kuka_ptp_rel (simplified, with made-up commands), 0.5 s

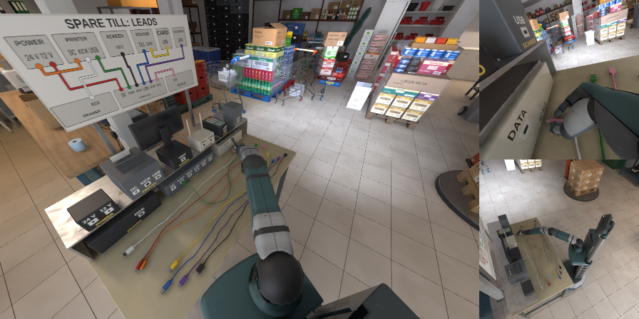R joints 21 76 49 0 75, 862 -271 31, 74 34 -58, 29 -94 -18, 5, tips 15 33 124, 15 62 125, 6 44 74. Torso joints 657. Base. Head -28 42. Camera 14 133 766, 66 -35 -67, -47 -88 0

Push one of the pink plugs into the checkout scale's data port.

PTP_REL {A1 -1.02, A2 -2.60, A3 8.63, A4 -12.64, A5 -11.77}
GRIP(5.1)
